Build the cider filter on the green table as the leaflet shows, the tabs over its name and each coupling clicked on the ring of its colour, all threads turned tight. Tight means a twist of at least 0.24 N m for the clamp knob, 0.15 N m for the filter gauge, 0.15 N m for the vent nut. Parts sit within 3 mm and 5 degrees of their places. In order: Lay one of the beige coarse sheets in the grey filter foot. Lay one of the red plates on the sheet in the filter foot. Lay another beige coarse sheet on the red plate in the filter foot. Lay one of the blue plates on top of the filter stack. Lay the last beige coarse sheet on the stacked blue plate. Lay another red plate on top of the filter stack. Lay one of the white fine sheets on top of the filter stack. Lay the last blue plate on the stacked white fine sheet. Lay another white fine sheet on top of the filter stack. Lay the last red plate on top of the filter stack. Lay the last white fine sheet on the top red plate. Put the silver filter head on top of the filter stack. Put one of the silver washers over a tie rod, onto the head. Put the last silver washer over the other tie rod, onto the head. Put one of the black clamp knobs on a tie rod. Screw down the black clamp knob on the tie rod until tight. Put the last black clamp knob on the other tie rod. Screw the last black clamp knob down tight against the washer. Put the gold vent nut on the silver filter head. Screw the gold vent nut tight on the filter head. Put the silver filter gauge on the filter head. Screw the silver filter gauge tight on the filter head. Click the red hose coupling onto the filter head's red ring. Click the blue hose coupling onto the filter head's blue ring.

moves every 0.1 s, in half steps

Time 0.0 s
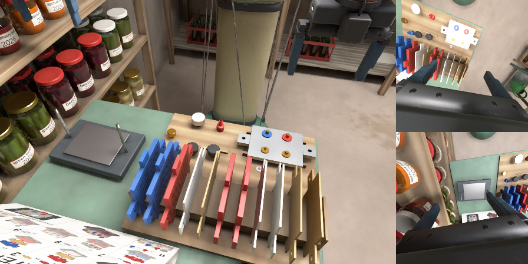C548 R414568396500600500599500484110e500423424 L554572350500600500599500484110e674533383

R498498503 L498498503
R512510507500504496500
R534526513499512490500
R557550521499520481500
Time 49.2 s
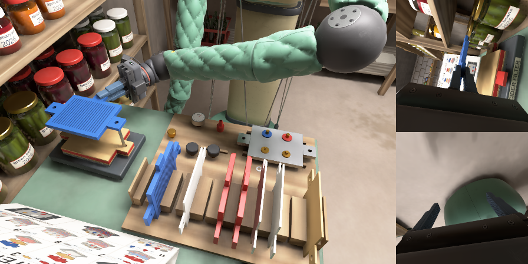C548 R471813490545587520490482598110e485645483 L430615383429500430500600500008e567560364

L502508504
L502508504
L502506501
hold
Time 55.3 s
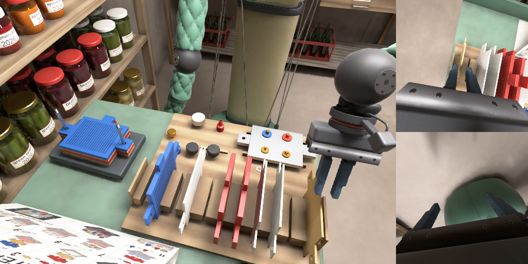C548 R471813490545587521490482598110e485645483 L556611310488588455403500526019e683547371

hold
L501520503
L501542503
L498554503
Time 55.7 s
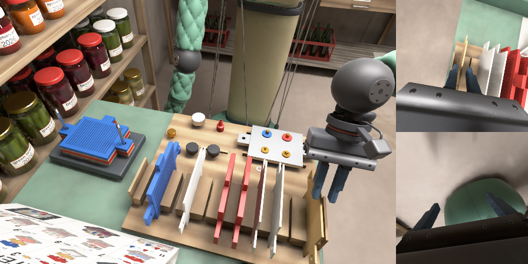C548 R471813490545587521490482598110e485645483 L556617310488589455403500526019e682549371

L498546503500500500481
L499528502
L501508503
hold
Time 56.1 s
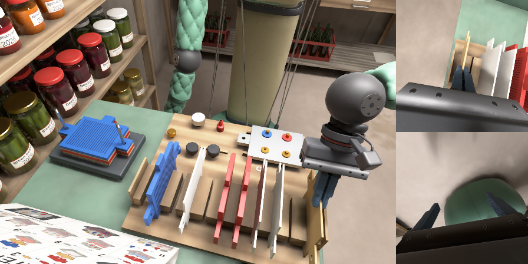C548 R471813489545587521490482598110e485645483 L556622310488589455403500526003e681552372

L500494504
L498470503
L499438502497502501500
L497398501489516499500
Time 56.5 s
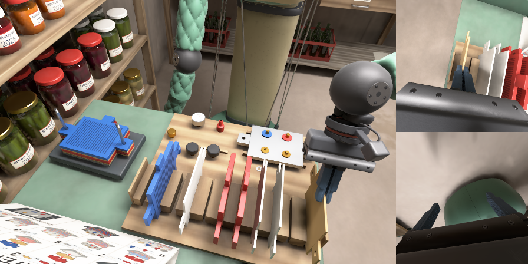C548 R471813489545587521490482598110e485645483 L556615310487588454404500527003e682550372

L496372500480532498500
L490354501474546497500e531438506
L485358505469550494500
L458374517463552493500
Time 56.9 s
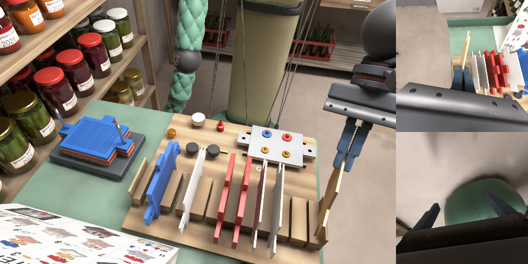C548 R471813490545587520490482598110e485645483 L554587311474579444417511554003e689538373

L428400533458554490500
L398444550458550490500
L383486560462542490500
L377512566466534492500
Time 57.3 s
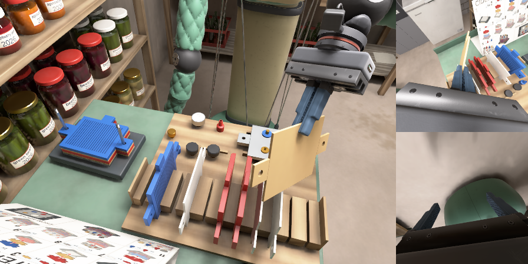C548 R471813490545587521490482598110e485645483 L533578320459564435440535572003e682537369

L376520567466532492500
L377522570466530492500
L378522568467528490500
L377520570465526489500
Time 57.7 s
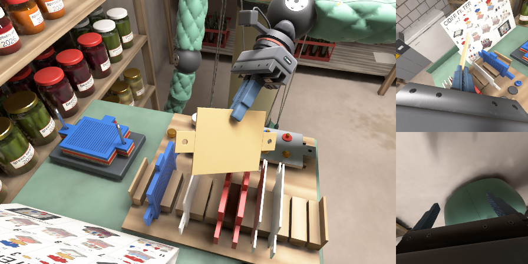C548 R471813489545587521490482598110e485645483 L508583333449551431458556572003e664545361

L375520569462526490500
L377520570460524489500
L380520569460522489500
L380520569460520489500
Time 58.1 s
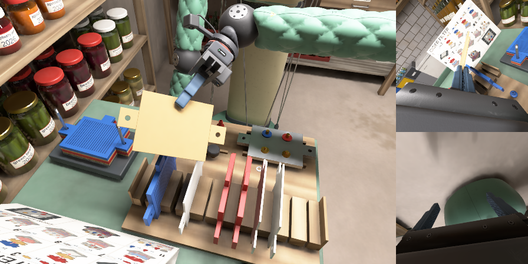C548 R471813490545587521490482598110e485645483 L483587347441536428475577559003e639552355

L380522569460520489500
L380520569460518489500
L382520569460516489500e364512500
L382520569459514488500
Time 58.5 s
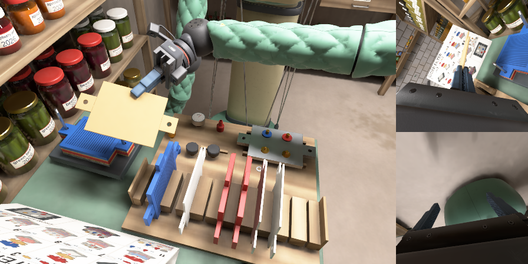C548 R471813489545587521490482598110e485645483 L458592360434520427488592537003e611556354

L381520570457514487500
L381526570459512488500e345482517
L394530561462508490500e349468522
L414548550468506491500
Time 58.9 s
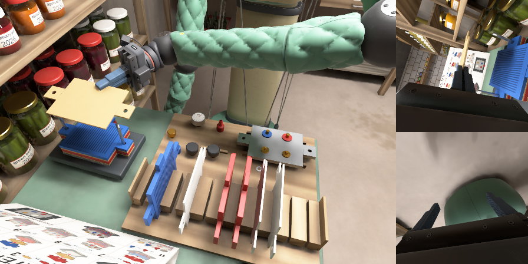C548 R471813489545587520490482598110e485645483 L434599374430505429497600509003e581553357

L439568539476504493500
L471570523488502498500
L490558510494502499500
L501534503
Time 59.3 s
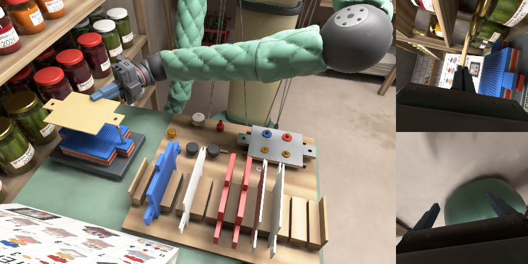C548 R471813490545587521490482598110e485645482 L428612377429500430500600500003e569559363

hold
hold
hold
hold
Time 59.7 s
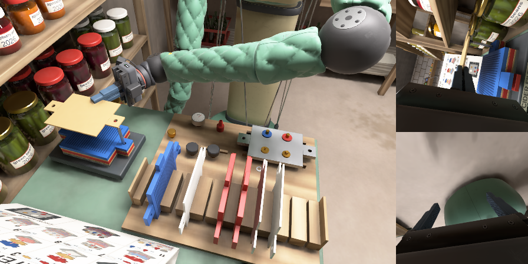C548 R471813490545587520490482598110e485645483 L428613378429500430500600500003e568560363

hold
L507498500
hold
L506496501
hold
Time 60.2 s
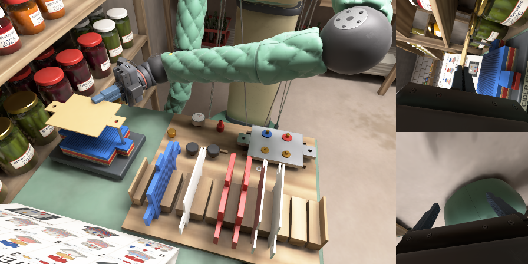C548 R471813490545587521490482598110e485645483 L428613378429500430500600500003e569560363

hold
hold
L502500501
L502504501
L502508501
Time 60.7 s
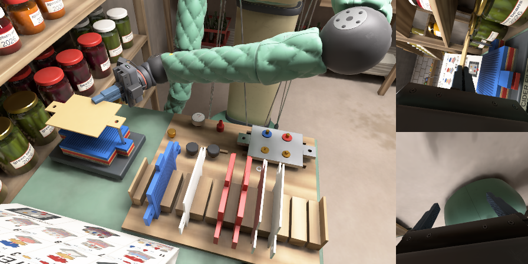C548 R471813490545587520490482598110e485645483 L428614377429500430500600500003e569561363

L503508502
L503508502
L502508501
L502508501
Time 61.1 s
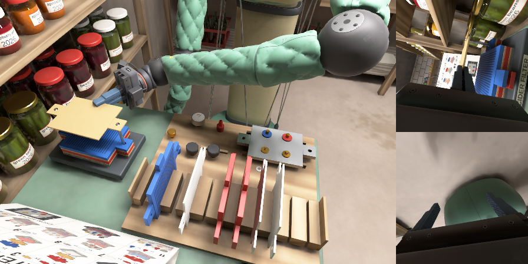C548 R471813490545587520490482598110e485645483 L428616377429500430500600500003e568562364

L502510501
hold
L503502502
hold
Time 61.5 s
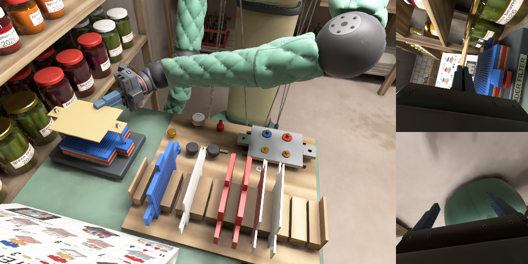C548 R471813490545587520490482598110e485645483 L428618378429500430500600500003e568563364

hold
L502496501
hold
hold
L502496501
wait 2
L502508501505500499500
L502520501514500496500
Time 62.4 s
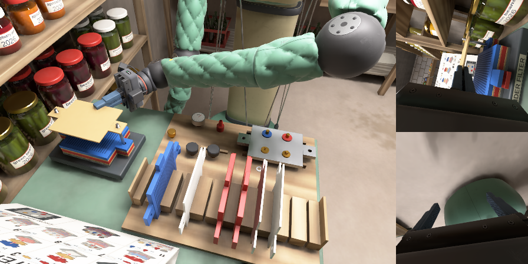C548 R471813490545587520490482598110e485645483 L428619377429501430500600501003e568564364

L503532502520500493500
L503536502522500494500
L502532501516500496500
L502526501511500497510
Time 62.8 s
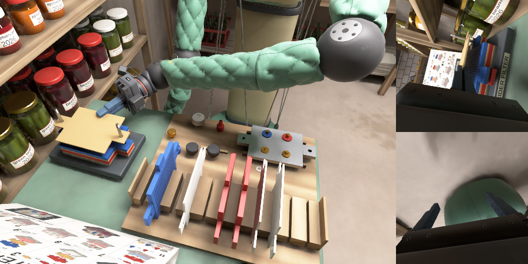C548 R471813490545587520490482598110e485645483 L428626377429514431504599515003e570567365

L503514502504500498507
L503504502
hold
L504496505
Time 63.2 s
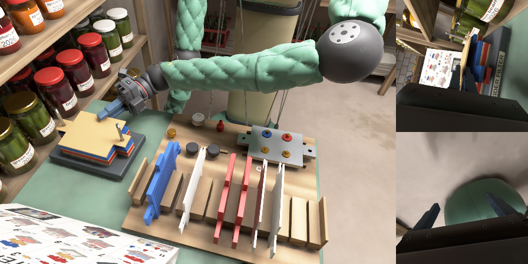C548 R471813490545587520490482598110e485645483 L428628377429516431506598517009e570567365

L518496517
L535494532
L543490541
L548484537503498502500
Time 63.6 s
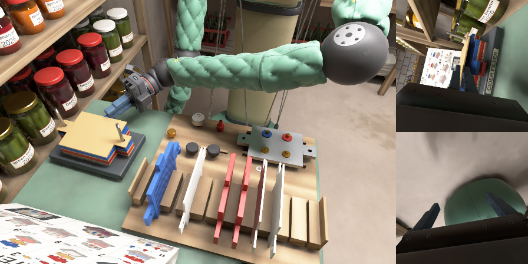C548 R471813490545587521490482598110e485645483 L433628383429516431506598517009e573568365

L554472503519494506500
L565460463539486513516e579492474
L578456432555478517500
L592462419564472521500
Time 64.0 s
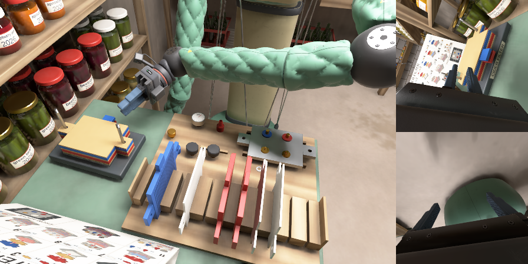C548 R471813490545587520490482598110e485645483 L446621378434527430496592539025e587567360

L600466414568464523500
L599466416566460522500
L597466419562458521500
L600466414560454520500
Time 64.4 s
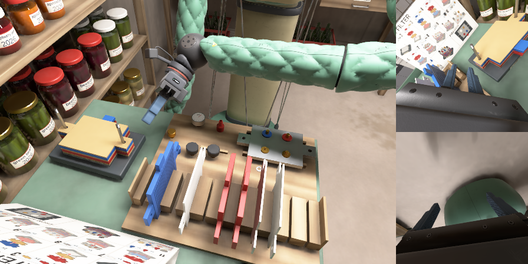C548 R471813490545587521490482598110e485645483 L466615360447551432468562572025e613568358

L600466417558448519500
L600466417556444518500
L596466421551444515500
L598464418548440513500
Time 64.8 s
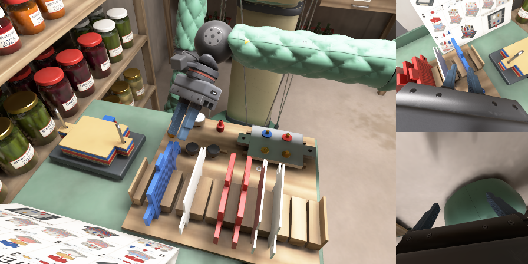C548 R471813490545587521490482598110e485645483 L486608343463571440434526571025e631568359

L598464420544438511500
L597466424541436509500
L588478431535440506500
L568496445526450503500
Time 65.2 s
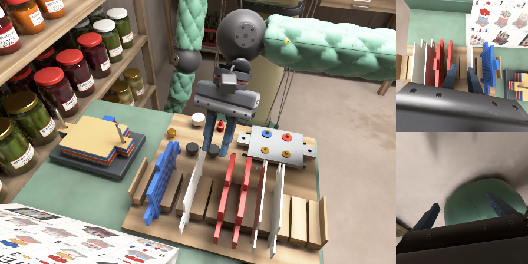C548 R471813490545587521490482598110e485645483 L506603327481585451408503540025e641566360

L542516467515468502500
L517528487504486500500
L504524500500496500500
hold
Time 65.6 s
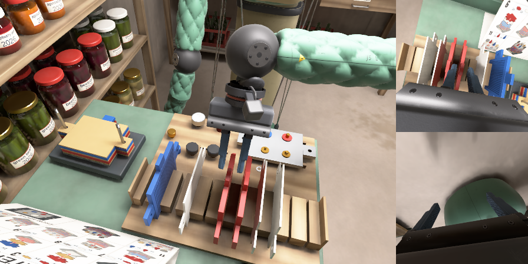C548 R471813490545587521490482598110e485645483 L512607322488588455403499526025e643569362

hold
hold
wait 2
L496496502
L494496503
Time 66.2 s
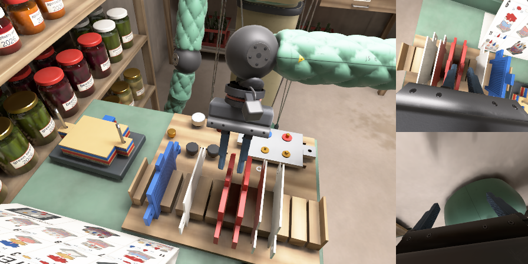C548 R471813490545587521490482598110e485645483 L512607322488588455403500526025e643569362

hold
hold
hold
L501516503
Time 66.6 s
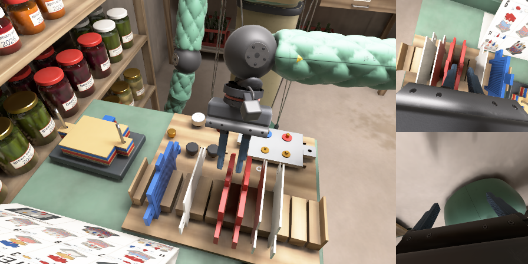C548 R471813490545587521490482598110e485645483 L511607322488588455403500526025e643569361

L501534503
L499542502
L498536503500500500475
L498522503
